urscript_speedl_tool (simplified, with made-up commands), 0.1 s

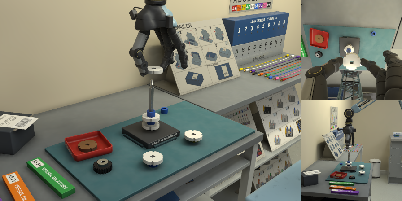R 14 277 938, 0 100 1, 76 0 65, 48, tips 0 -37 176, 30 99 175, 0 34 178, -30 98 175. Camera 505, 1 38 92, 100 -2 0

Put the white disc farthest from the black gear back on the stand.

speedl(in_tool([-0.022, -0.032, 0.030, 0.00, 0.00, 0.00]), a=5)
rq_move(199)
set_thumb([0.000, 0.000, 0.000])
set_index([0.000, 0.000, 0.000])
set_middle([0.000, 0.000, 0.000])
set_ring([0.000, -0.011, 0.004])
